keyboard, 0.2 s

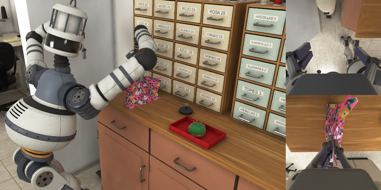R -9 477 1311, 0 100 0, 66 0 -75, 2. L -372 431 1544, 0 100 0, 68 0 -73, 120. Camera 1462, 0 40 92, 100 0 0

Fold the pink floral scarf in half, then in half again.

R> a14 r9 w16 x1
